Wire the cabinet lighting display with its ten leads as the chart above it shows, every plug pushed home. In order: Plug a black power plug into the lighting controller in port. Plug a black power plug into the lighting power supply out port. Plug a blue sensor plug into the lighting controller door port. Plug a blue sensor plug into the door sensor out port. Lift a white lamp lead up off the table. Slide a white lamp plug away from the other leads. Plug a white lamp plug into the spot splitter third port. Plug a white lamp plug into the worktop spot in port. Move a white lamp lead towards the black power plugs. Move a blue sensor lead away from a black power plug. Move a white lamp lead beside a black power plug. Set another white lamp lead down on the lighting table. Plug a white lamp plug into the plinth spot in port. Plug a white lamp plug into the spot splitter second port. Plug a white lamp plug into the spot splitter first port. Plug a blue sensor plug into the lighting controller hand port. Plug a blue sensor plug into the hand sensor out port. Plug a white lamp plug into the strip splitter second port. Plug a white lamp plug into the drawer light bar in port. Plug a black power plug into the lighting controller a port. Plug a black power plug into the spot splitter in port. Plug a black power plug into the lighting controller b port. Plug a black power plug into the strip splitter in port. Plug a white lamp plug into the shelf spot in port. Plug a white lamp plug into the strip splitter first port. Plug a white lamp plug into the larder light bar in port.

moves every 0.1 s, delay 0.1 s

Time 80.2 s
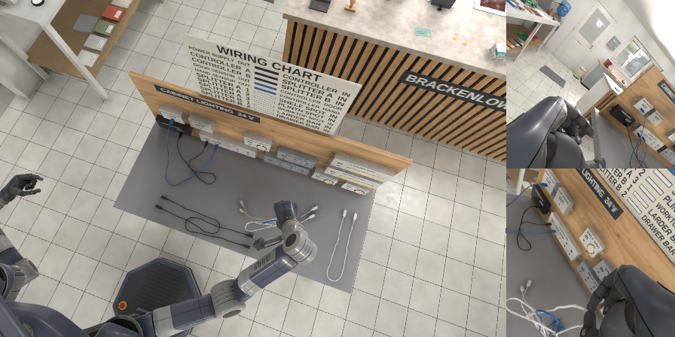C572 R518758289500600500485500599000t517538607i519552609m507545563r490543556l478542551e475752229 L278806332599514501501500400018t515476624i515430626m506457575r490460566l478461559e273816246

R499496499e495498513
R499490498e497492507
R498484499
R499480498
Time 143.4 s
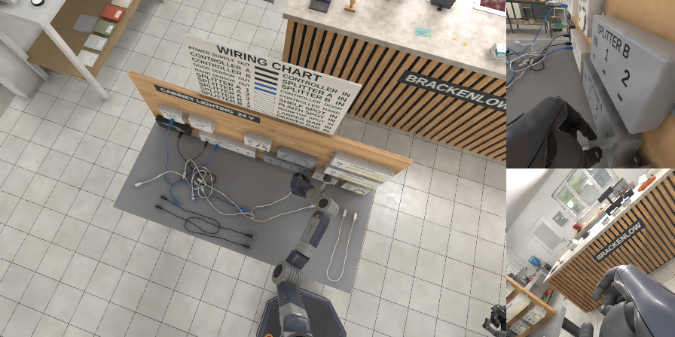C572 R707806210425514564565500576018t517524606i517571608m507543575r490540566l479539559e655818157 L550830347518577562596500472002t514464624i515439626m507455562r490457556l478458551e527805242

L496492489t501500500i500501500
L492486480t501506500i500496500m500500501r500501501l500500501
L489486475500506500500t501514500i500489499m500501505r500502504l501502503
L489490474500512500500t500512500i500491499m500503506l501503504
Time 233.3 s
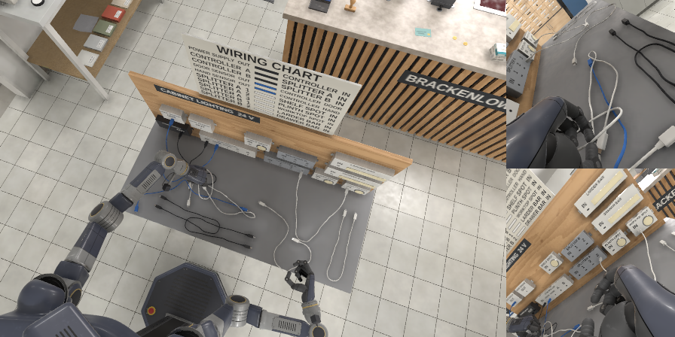C572 R530806250424514563564500577011t517528606i518566608m506543574r490540566l479539559e480815212 L437840342500600500403500525000t518463607i520449608m506455563r490457556l478458551e361785295

L501475502500499500500
L501471502500498500500
L501469503500496500500
L501469503500495500500e496487507
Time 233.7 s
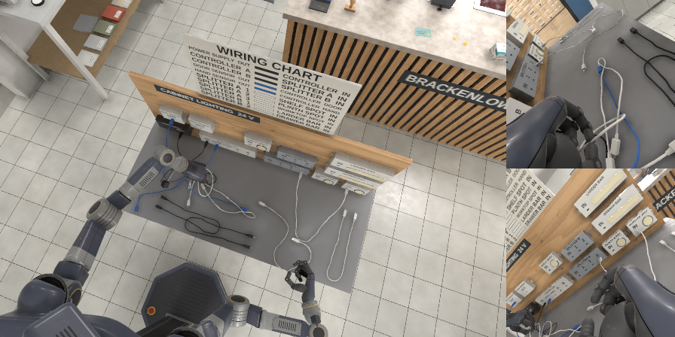C572 R531806250424514563564500577011t517528606i518566608m506543574r490540566l479539559e480815212 L438828343500600500402500522000t518463607i520449608m506455563r490457556l478458551e360781297

L500469503500495500500
L498469505500494499500
L497470506499494499500
L496470507499495500500
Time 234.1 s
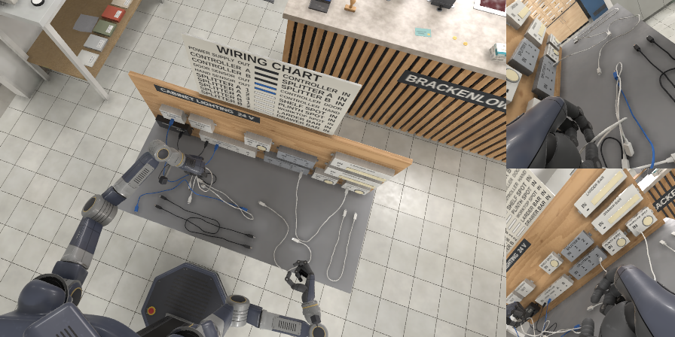C572 R530806250424514563564500577011t517528606i518566608m506543574r490540566l479539559e480816212 L438815346500600500401500514000t518463607i520449608m506455563r490457556l478458551e358776300

L494470508500495500500
L493471508500495500500
L493471508500494500500
L493472508500494500500
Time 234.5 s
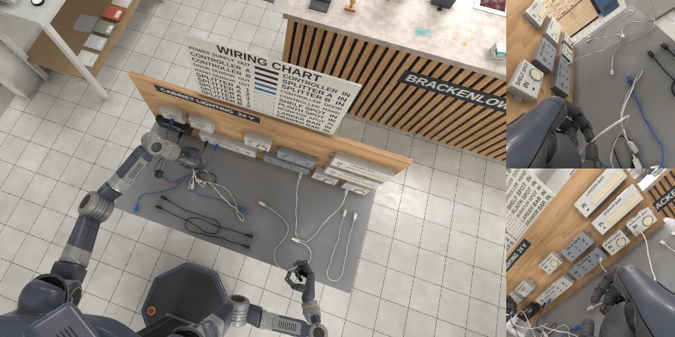C572 R530806250424514563564500577011t517528606i518566608m506543574r490540566l479539559e480816212 L436802350500600500400500505000t518463607i520449608m506455563r490457556l478458551e357770302

L494475507500496500500
L495480505500497500500e499485503
L497488502501498500500
hold
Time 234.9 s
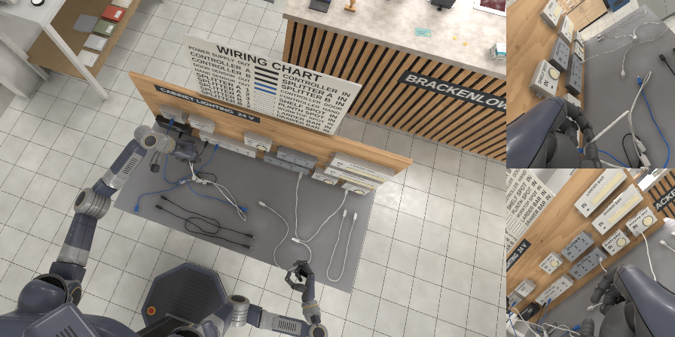C572 R530806250424514563564500577011t517528606i518566608m506543574r490540566l479539559e480816212 L434794352500600500400500500000t518463607i520449608m506455563r490457556l478458551e356765303

hold
hold
hold
hold
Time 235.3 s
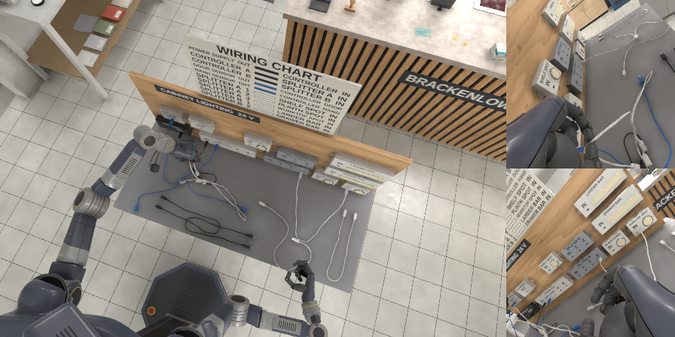C572 R530806250424514563564500577011t517528606i518566608m506543574r490540566l479539559e480816212 L434794353500600500400500500000t518463607i520449608m506455563r490457556l478458551e356765303

L498500500
hold
hold
hold
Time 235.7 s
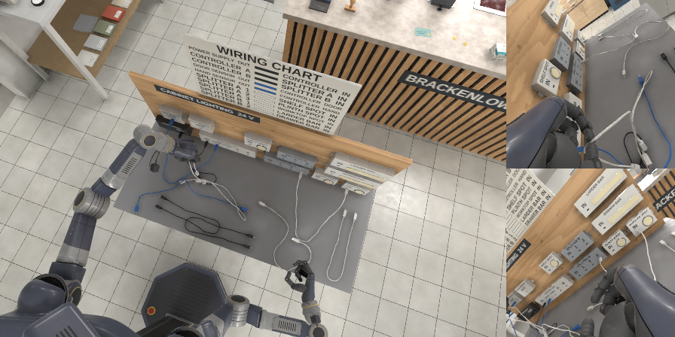C572 R530806250424514563564500577011t517528606i518566608m506543574r490540566l479539559e480816212 L434794353500600500400500500000t518463607i520449608m506455563r490457556l478458551e356765303

hold
R490500509498500497500e489506495
R480500520495501494500e478511489
R471501529493501491500e471513489
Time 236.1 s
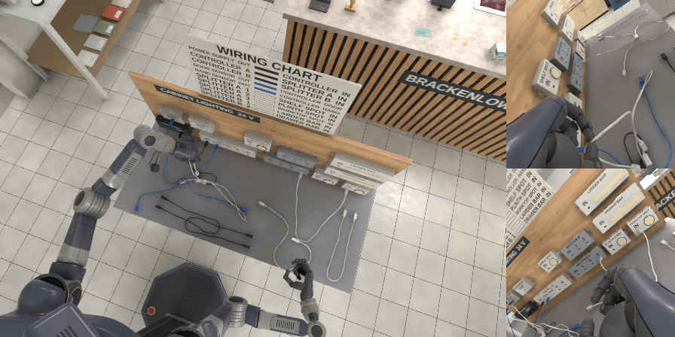C572 R528807253424518563564500577011t517528606i518566608m506543574r490540566l479539559e478817211 L434794353500600500400500500000t518463607i520449608m506455563r490457556l478458551e356765303

R465501534492502490500e468511492
R463502537492502490500
R462502538492502490500
R463502538491502489500
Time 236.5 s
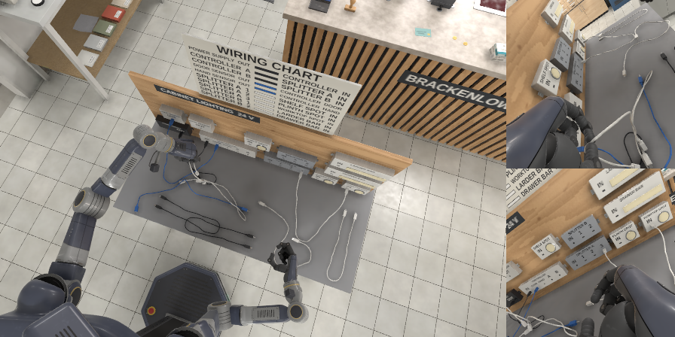C572 R512809271431539561566500575011t517528606i518566608m506543574r490540566l479539559e461822206 L434794353500600500400500500000t518463607i520449608m506455563r490457556l478458551e356765303

R463501537491502489500
R463502537491502490500
R463502538491502490500
R463502538491502490500
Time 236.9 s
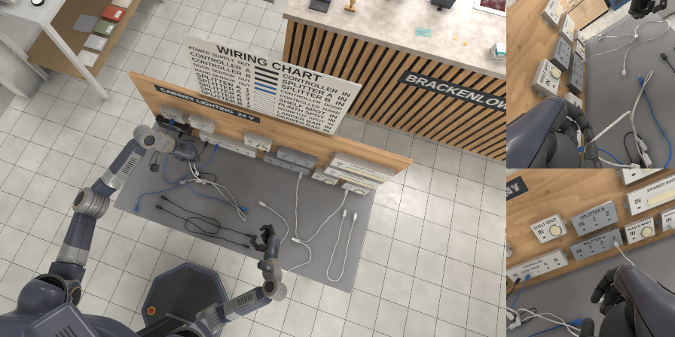C572 R496810288440558555568500573011t517528606i518566608m506543574r490540566l479539559e455823203 L434794353500600500400500500000t518463607i520449608m506455563r490457556l478458551e356765303

R463503538491502490500
R463503539491502489500
R463503539491502489500
R463503538490502490500
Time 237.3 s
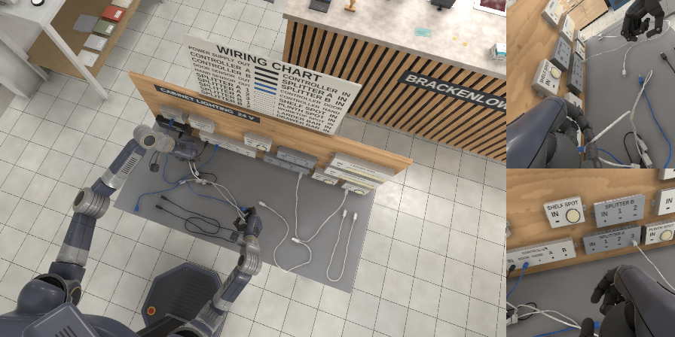C572 R480813305452574547570500572011t517528606i518566608m506543574r490540566l479539559e456823207 L434794353500600500400500500000t518463607i520449608m506455563r490457556l478458551e356765303

R463504538490502490500
R464505538490502490500
R464506537491502490500
R465508535491502490500
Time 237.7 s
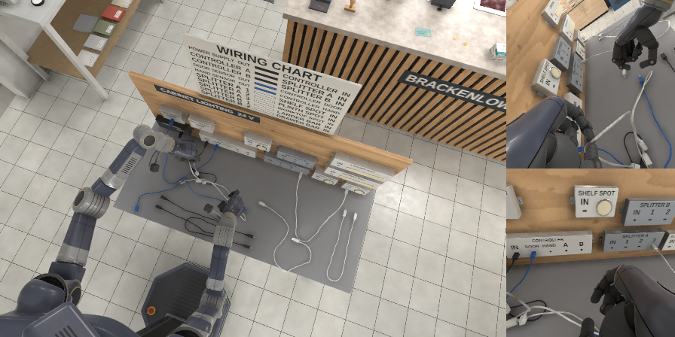C572 R465816322465586536572500570011t517528606i518566608m506543574r490540566l479539559e457819222 L434794353500600500400500500000t518463607i520449608m506455563r490457556l478458551e356765303

R469511531491502491500
R480515520494501494500
R491518509497500496500
R498512502
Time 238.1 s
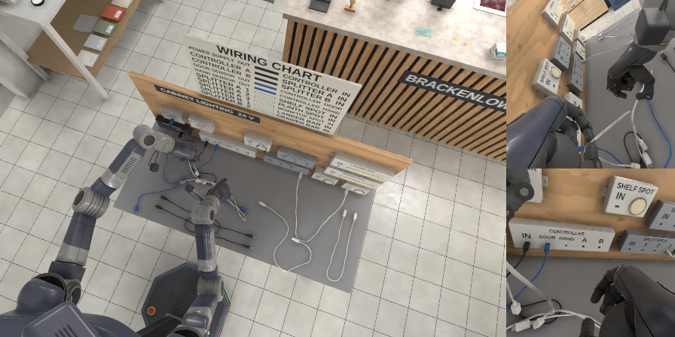C572 R456822332474593528573500569011t517528606i518566608m506543574r490540566l479539559e456815231 L433794353500600500400500500000t518463607i520449608m506455563r490457556l478458551e356765303

hold
R500500498500500500500
hold
R500501500i500499499
